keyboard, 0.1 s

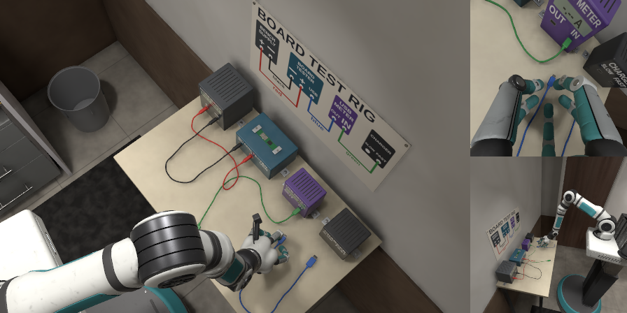R 93 1317 290, 42 80 43, 51 18 -84, 37, tips 0 -26 147, 25 -8 147, 16 22 147, -15 21 147, -25 -8 147. Base. Camera 1369, -1 92 39, 100 1 0

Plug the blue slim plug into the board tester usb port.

> s1
